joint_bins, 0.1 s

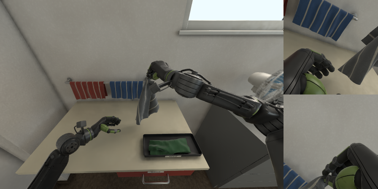R joints 88 41 -70 119 25 -58 67, 559 -43 1184, 68 30 -66, 61 27 75, 0, tips 15 43 124, 23 53 126, 5 43 124, -13 47 122, -27 49 109. L joints 0 32 -4 127 54 -51 57, 447 131 937, 18 -88 -44, -98 -19 -1, 46, tips 15 -16 124, 21 -78 126, 4 -77 125, -13 -78 121, -27 -80 109. Torso joints 392. Base. Head 0 34. Camera 110 0 1379, 82 0 -57, 0 -100 0

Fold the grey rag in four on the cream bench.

128 132 128 126 137 142 121 0 128 128 128 128 128 128 128 128 128 128 128 128 128 128 128 125 125 131 129 125 131 131 123 128 128 128 128 128 128 128 128 128 128 128 128 128 128 128 128 128 128 128 128 128
